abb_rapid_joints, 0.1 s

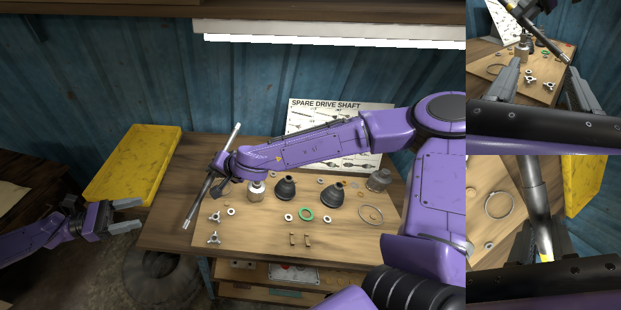R joints 125 52 45 126 38 47 -55, 540 -148 218, 65 25 -71, 43 65 63, 25. L joints 94 40 45 79 54 -86 72, 505 96 189, -16 -99 0, -99 16 0, 62. Torso joints 834. Base. Head -23 45. Camera 126 -32 713, 65 -28 -71, -40 -92 0
T_ROB_R: MoveAbsJ [124.6,52.4,45.2,126.1,38.1,46.6,-55.4], vmax, fine, tool0;
T_ROB_R: g_MoveTo 24.6;
T_ROB_L: MoveAbsJ [93.5,40.4,45.5,79.4,53.9,-85.7,71.7], vmax, fine, tool0;
T_ROB_L: g_MoveTo 62.0;
Set_torso [834.3];
Set_base [0.0,0.0,0.0];
Set_head [-23.4,45.0];

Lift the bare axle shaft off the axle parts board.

T_ROB_R: MoveAbsJ [121.7,50.4,46.5,127.9,19.6,45.3,-52.6], vmax, fine, tool0;
T_ROB_R: g_MoveTo 1.4;
T_ROB_L: MoveAbsJ [93.6,40.7,45.4,79.8,53.8,-85.5,71.4], vmax, fine, tool0;
Set_base [0.2,0.0,0.0];
Set_head [-23.3,45.0];
